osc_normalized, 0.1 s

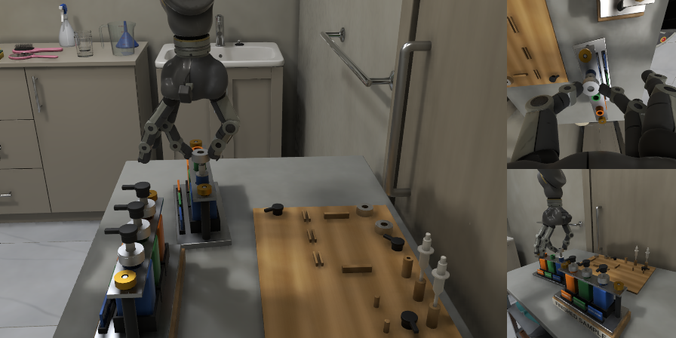R 458 296 174, 0 7 -100, -99 -11 0, 26, tips 0 -27 176, 30 95 176, 0 23 177, -30 94 176. Camera 748 -539 537, -20 89 -42, 98 22 0

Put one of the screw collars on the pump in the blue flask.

[-0.001, 0.001, -0.041, 0.001, -0.004, 0.000, 0.85, 0.000, 0.000, 0.000, 0.000, 0.000, 0.000, 0.000, 0.000, 0.000, 0.000, 0.000, 0.000]
